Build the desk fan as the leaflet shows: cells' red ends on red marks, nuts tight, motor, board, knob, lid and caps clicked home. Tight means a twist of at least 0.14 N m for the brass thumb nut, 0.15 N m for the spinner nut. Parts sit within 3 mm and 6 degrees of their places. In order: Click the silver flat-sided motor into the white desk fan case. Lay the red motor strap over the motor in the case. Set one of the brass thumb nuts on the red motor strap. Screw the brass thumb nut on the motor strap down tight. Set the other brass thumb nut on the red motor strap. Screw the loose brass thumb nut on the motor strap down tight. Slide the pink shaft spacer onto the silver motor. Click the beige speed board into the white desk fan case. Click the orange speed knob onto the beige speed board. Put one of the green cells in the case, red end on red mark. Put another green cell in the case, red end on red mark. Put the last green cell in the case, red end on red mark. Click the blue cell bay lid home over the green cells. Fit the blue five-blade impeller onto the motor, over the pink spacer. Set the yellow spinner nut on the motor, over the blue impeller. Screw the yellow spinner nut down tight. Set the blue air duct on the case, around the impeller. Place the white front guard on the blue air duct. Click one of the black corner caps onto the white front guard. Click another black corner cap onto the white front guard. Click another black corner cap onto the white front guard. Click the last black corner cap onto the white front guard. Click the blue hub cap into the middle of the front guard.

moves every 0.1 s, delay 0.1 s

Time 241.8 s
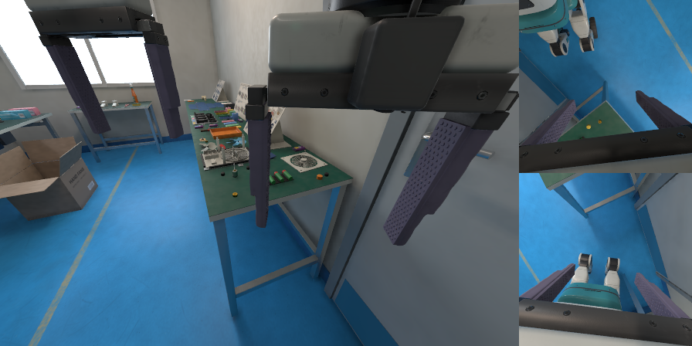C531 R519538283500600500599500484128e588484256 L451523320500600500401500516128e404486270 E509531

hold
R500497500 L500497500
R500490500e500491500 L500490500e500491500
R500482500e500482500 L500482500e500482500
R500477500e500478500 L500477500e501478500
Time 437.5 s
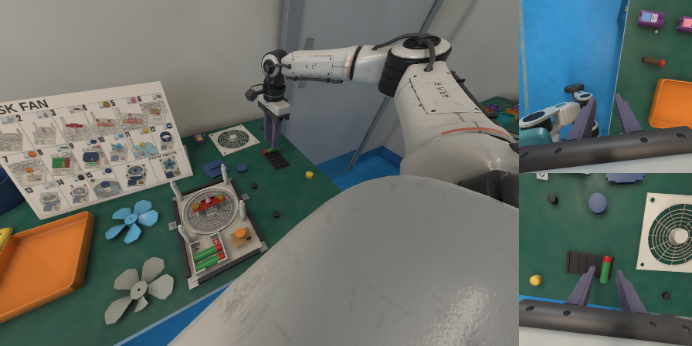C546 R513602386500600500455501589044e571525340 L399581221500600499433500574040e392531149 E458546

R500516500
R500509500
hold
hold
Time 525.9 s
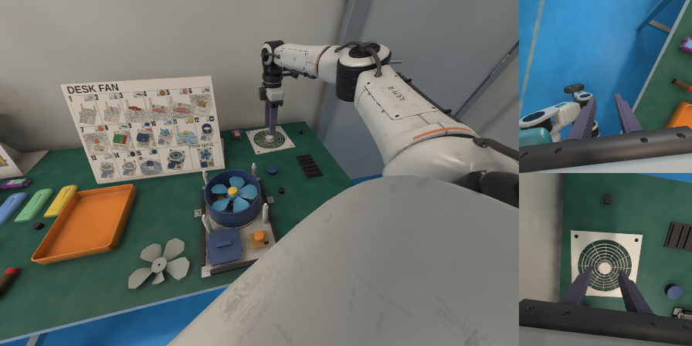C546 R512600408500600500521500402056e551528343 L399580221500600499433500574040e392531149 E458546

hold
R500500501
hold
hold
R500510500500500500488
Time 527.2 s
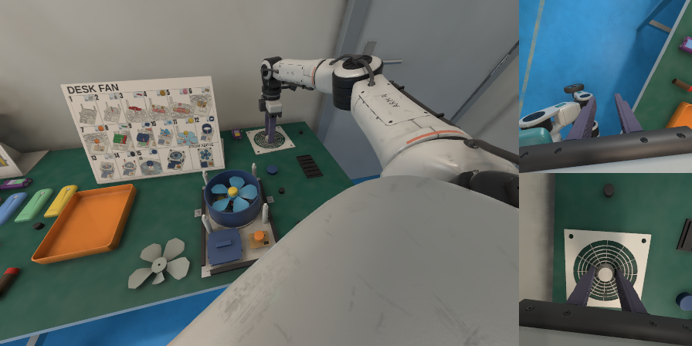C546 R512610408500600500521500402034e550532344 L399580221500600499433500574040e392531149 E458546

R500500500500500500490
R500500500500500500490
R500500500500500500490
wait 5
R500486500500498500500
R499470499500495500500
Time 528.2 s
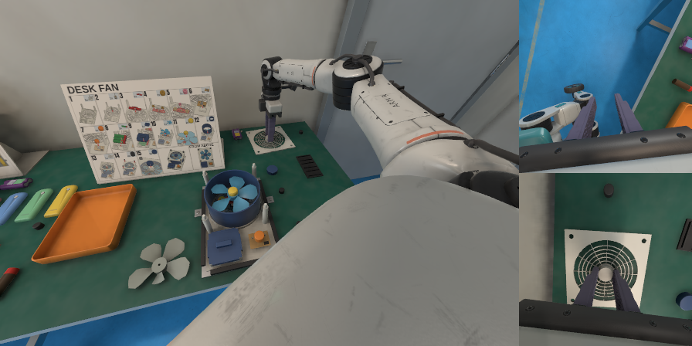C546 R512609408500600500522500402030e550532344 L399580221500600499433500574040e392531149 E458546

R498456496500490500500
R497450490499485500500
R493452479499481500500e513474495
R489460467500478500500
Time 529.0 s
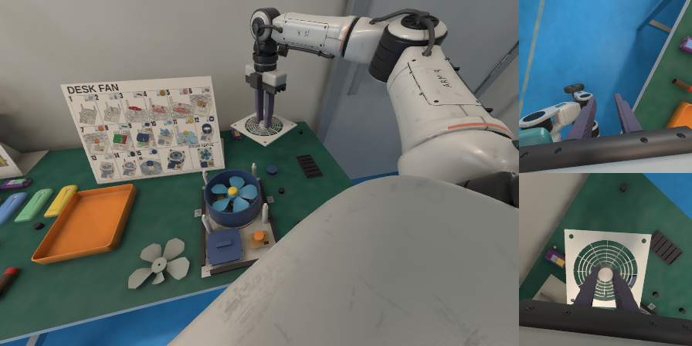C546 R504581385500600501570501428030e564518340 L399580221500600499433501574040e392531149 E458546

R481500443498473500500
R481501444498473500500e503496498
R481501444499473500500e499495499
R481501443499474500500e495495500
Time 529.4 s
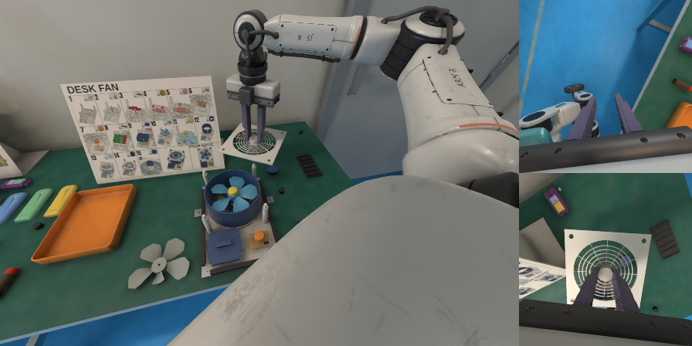C546 R497581361500600501593501462030e569517339 L399580221500600499433501574040e392531149 E458546

R481501443499475500500e490495501
R481501444499477500500e486493501
R481501446498480500500
R482502449498484500500
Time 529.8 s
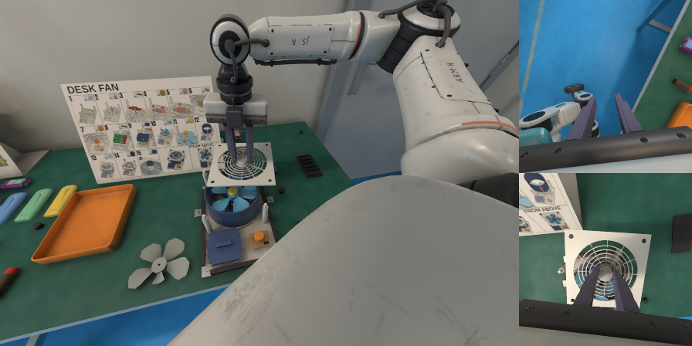C546 R489581337500600502600500498030e565514339 L399580221500600499433501574040e392531149 E458546

R487507462499489500500
R492510476499494501500
R496507488
hold
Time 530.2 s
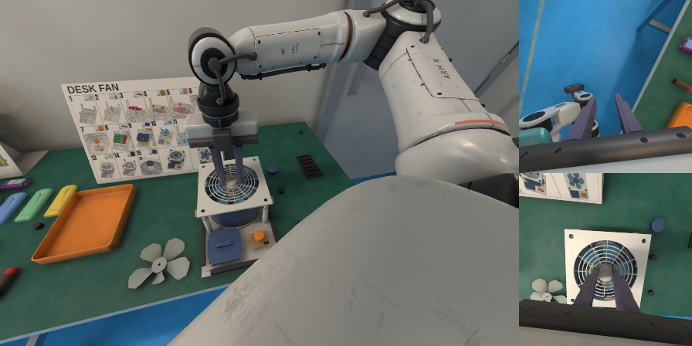C546 R484584322499600500599501513030e557513340 L399580221500600499433501574040e392531149 E458546

hold
hold
R500501500
R501502501
R501503501500501500500
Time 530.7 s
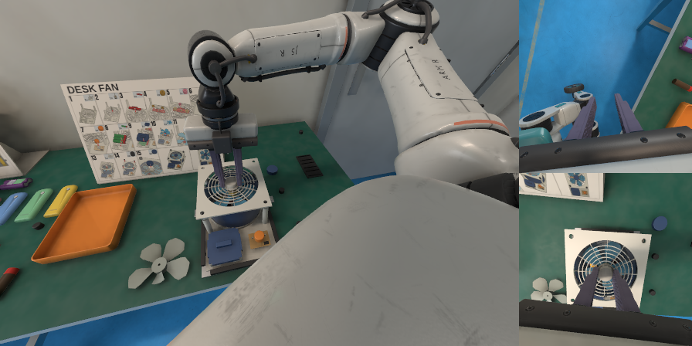C546 R484584322499600500599501512030e557513340 L399580221500600499433500574040e392531149 E458546

R501504500
R500504500
R500504500
R500505500
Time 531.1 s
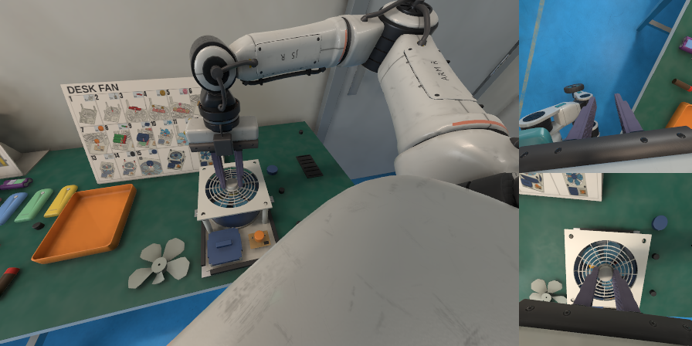C546 R484586322499600500599501511030e557514340 L399580221500600499433500574040e392531149 E458546

R501507501
R501505501
R501505501
R501504501500501499500
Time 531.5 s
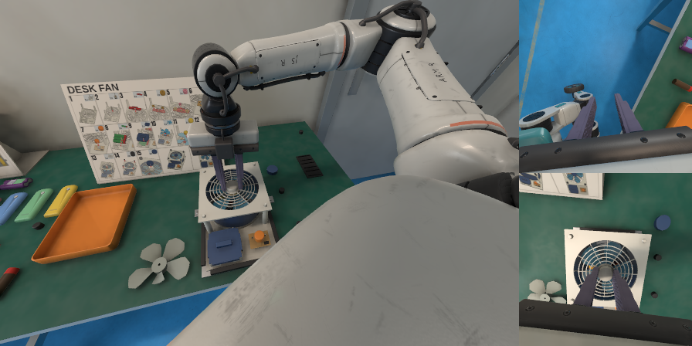C546 R484588322498600500599502512030e558515340 L399580221500600499433500574040e392531149 E458546

hold
R500499500500500500500
hold
hold
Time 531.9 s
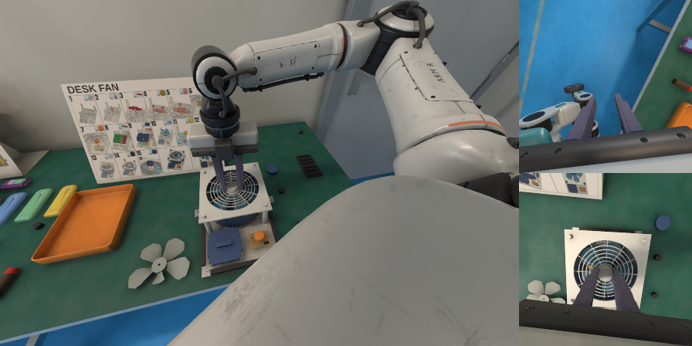C546 R484588322499600500599501512030e557515340 L399580221500600499433500574040e392531149 E458546

hold
hold
hold
R500500500500501500510
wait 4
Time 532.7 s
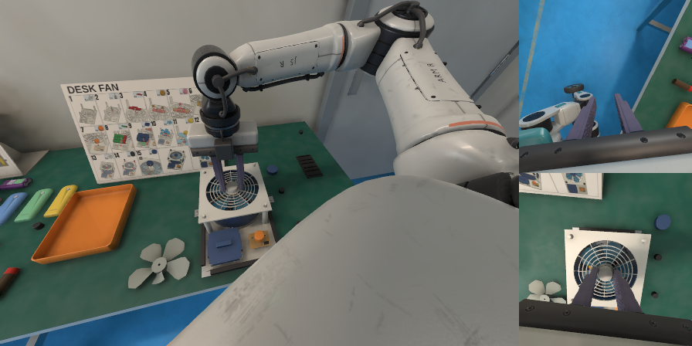C546 R484588322499600500599501512040e557515341 L399580221500600499433500574040e392531149 E458546

hold
R501492501500500500503
R502478501
R514472505
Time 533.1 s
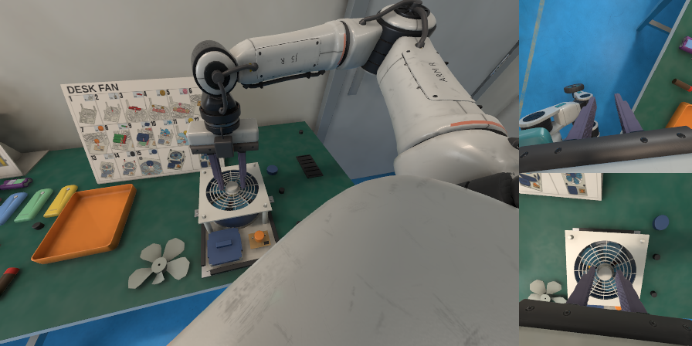C546 R484586322499600500599501511043e557514340 L399580221500600499433501574040e392531149 E458546

R533477513500500499500
R548487519
R555495522
R554505522e554522484
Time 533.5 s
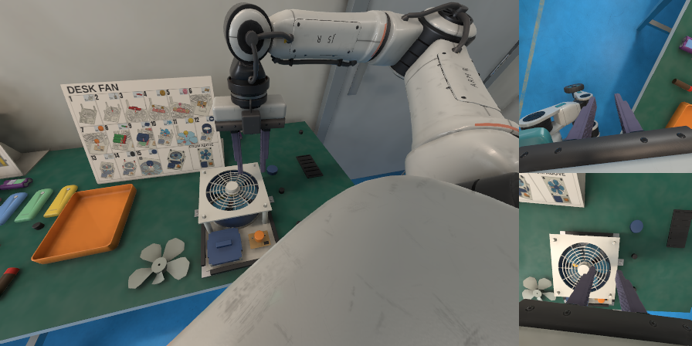C546 R499577328499600500599501511043e571516338 L399580221500600499433501574040e392531149 E458546

R550516520
R538530514
R521546508500500498500
R508549503
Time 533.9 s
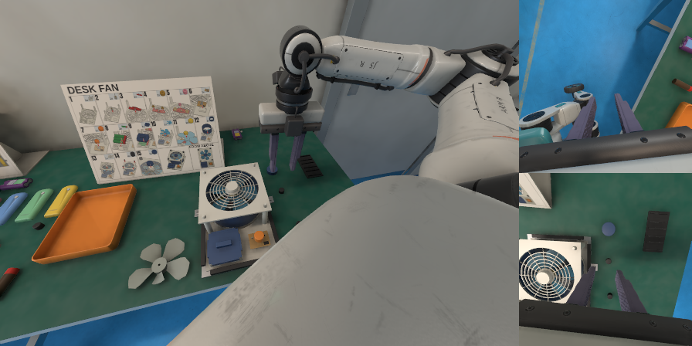C546 R518587336499600500599501511043e592527331 L399580221500600499433500574040e392531149 E458546

R502541501
R500526500
R500511500
hold
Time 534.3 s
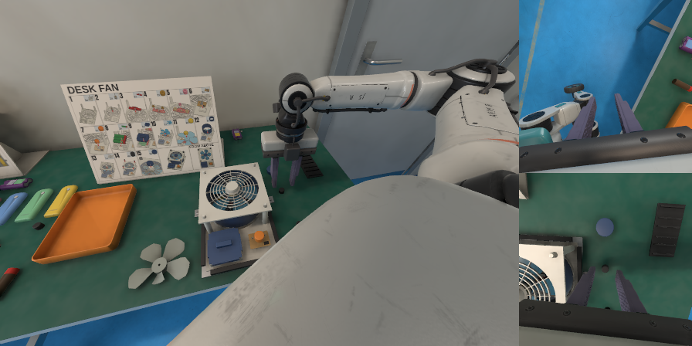C546 R519602336501600499599500511043e594532330 L399580221500600499433500574040e392531149 E458546

hold
R501509499500500500488
R501519499
R500520500
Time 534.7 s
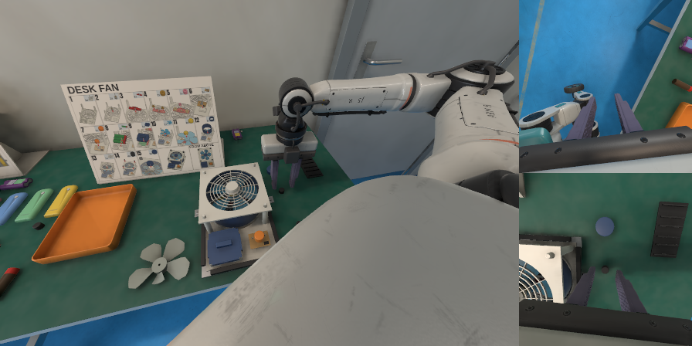C546 R519605336501600500599499511043e594532330 L399580221500600499433500574040e392531149 E458546

R500516500
R500509500
hold
hold
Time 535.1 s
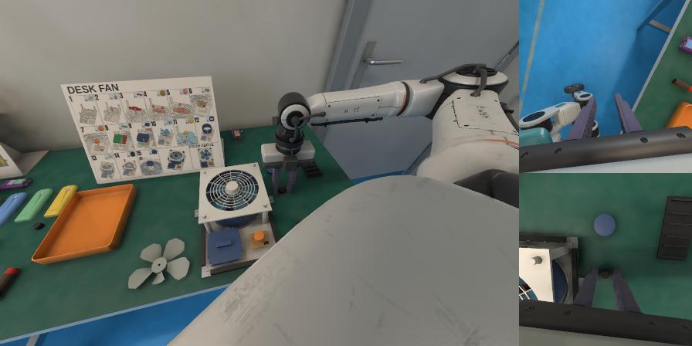C546 R519611336501600500599499511031e593533330 L399580221500600499433500574040e392531149 E458546

R500500499500500500469
hold
R500500500
hold
hold
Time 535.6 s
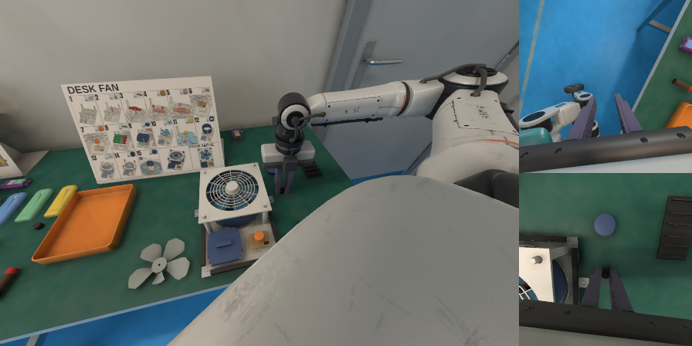C546 R519611336501600500599499511017e593533330 L399580221500600499433500574040e392531149 E458546

hold
R500486500
R499472500
R497460499e501488499
R494453496
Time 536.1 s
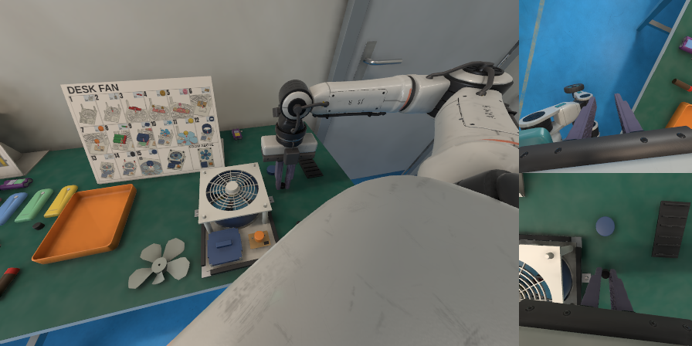C546 R519602336500600500599500511016e594532330 L399580221500600499433500574040e392531149 E458546

R486452489
R476459482
R465474475
R457489470
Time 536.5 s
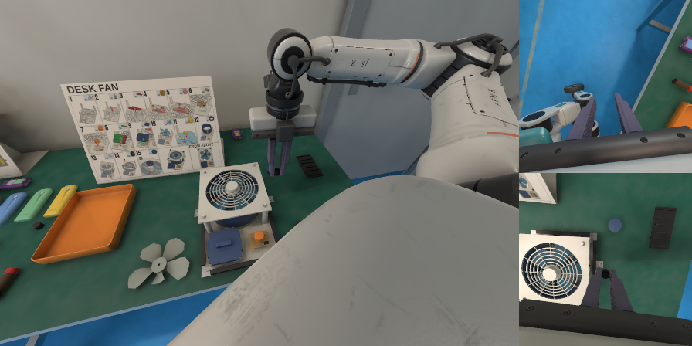C546 R511583330501600500599499511016e588524333 L399580221500600499433500574040e392531149 E458546

R454498467e449475513
R454501467
R454501467
R454501467
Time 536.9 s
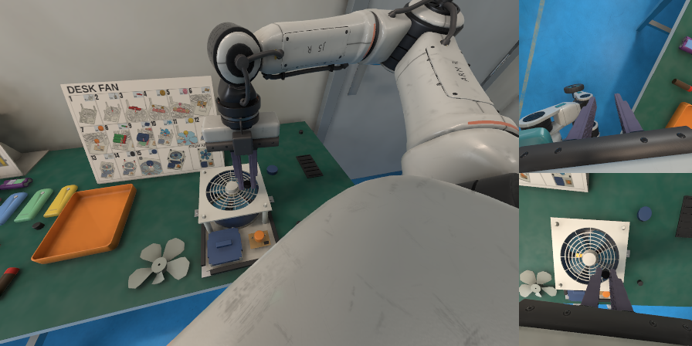C546 R492582316502600500599498511016e565513339 L399580221500600499433500574040e392531149 E458546

R455501468e446487497
R459502471e451490494
R469507479e464496495
R481510487
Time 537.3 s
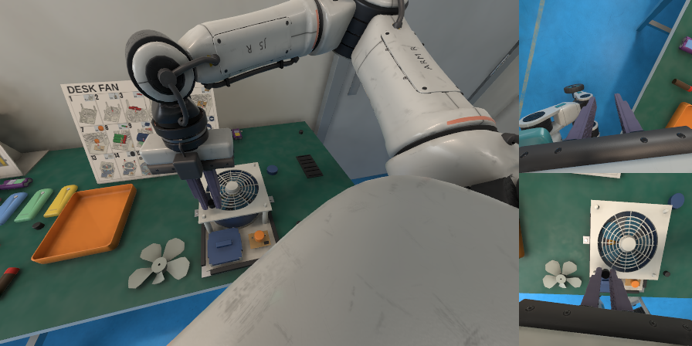C546 R474582303502600500599498512016e541507338 L399580221500600499433500574040e392531149 E458546

R491508494
R497503498
hold
hold
hold
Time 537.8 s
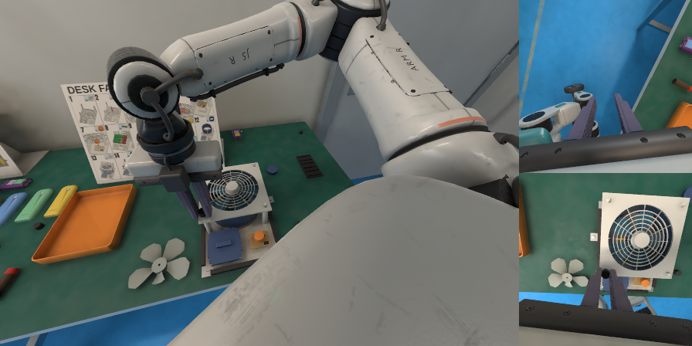C546 R470585301501600500599499511016e535508337 L399581221500600499433500574040e392531149 E458546

R500501500
R500503500
R500504499
R500505499
R500505500
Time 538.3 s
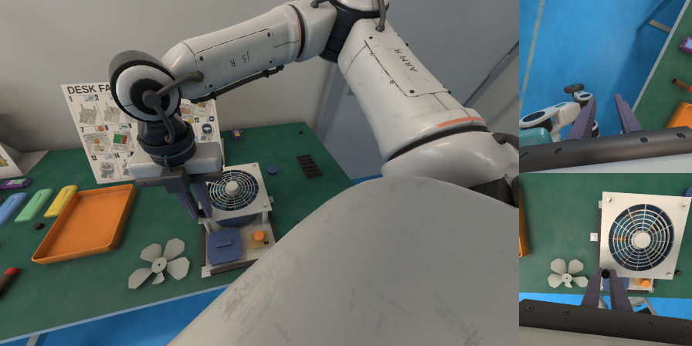C546 R470586300501600500599500511016e535508337 L399580221500600499433500574040e392531149 E458546

R500505500500500501500
R500505500
R500504500
R500503500
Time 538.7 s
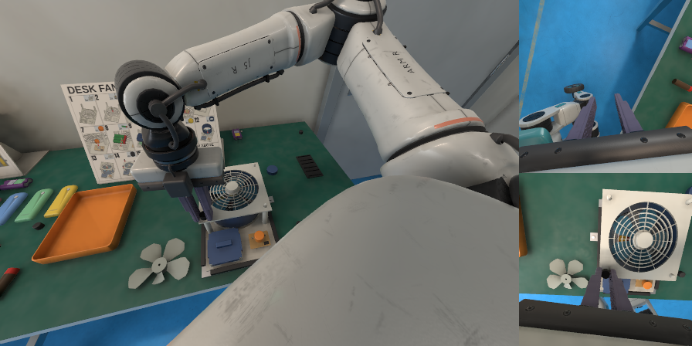C546 R470588300500600500599500511016e535509338 L399580221500600499433500574040e392531149 E458546

hold
R500500500
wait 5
R500502500
R500504500
R500506500
R500508500
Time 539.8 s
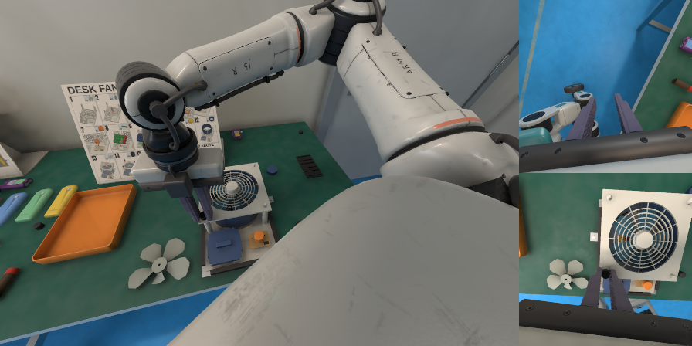C546 R470588300499600500599501511016e534510338 L399580221500600499433500574040e392531149 E458546

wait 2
R500504500
R500502500500500499511
R500501500
hold
